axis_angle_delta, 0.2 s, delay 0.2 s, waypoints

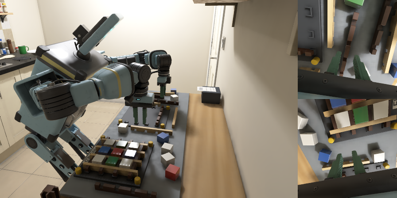R 489 -227 978, 1 0 -100, -100 -1 -1, 24. L 519 201 931, 0 0 -100, 10 100 0, 32. Base. Camera 691 -970 1406, -20 90 -39, 98 22 0

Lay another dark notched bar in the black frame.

right position: -1.5 -7.1 1.4; rotation: -0.66 0.69 -0.30 0.6
left position: -0.1 -0.1 0.0; rotation: -0.32 0.29 0.90 0.9
base: 0.0 0.0 0.0
